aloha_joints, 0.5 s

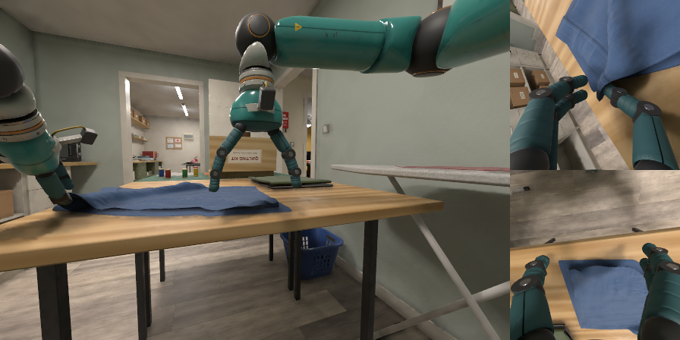R joints 126 66 -76 115 -75 90 172, 455 -120 73, -1 0 -100, 8 100 0, 126, tips 0 -75 145, 12 73 146, -12 73 147. L joints 146 76 -122 121 -127 58 -55, 613 240 44, 67 11 -73, -58 -54 -61, 20, tips 0 19 145, 12 -18 146, -12 -18 146. Torso joints 321. Base. Camera 175 -27 110, 95 -30 -6, -30 -95 0
[2.541, 1.326, -2.135, 2.107, -2.220, 1.013, -0.953, 0.16, 0.000, 0.019, 0.145, 0.012, -0.018, 0.146, -0.012, -0.018, 0.146, 2.198, 1.149, -1.334, 2.007, -1.314, 1.572, 3.006, 1.00, 0.000, -0.075, 0.145, 0.012, 0.073, 0.146, -0.012, 0.073, 0.147, 0.321, 0.000, 0.000, 0.000]

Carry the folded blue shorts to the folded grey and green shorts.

[2.552, 1.357, -2.116, 2.154, -2.160, 1.052, -0.897, 0.22, 0.000, 0.023, 0.145, 0.012, -0.021, 0.146, -0.012, -0.023, 0.146, 2.198, 1.149, -1.334, 2.007, -1.314, 1.572, 3.006, 1.00, 0.000, -0.075, 0.145, 0.012, 0.072, 0.146, -0.012, 0.073, 0.147, 0.321, 0.000, 0.000, 0.000]
